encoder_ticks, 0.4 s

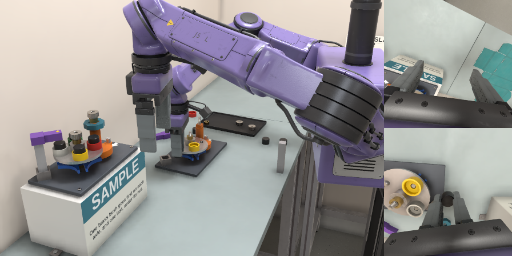R joints 111 20 64 91 -46 -85 89, 506 -41 88, 1 0 -100, 0 100 0, 24. L joints 156 59 45 98 -13 -129 75, 450 351 324, 0 0 -100, 0 100 0, 94. Torso joints 687. Base. Camera 239 1045 653, 18 -90 -41, -98 -20 -1
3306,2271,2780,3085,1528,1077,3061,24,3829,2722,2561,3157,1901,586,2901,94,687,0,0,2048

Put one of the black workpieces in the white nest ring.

3301,2408,2845,3117,1543,950,2720,15,3828,2722,2561,3157,1900,586,2900,94,687,0,0,2048
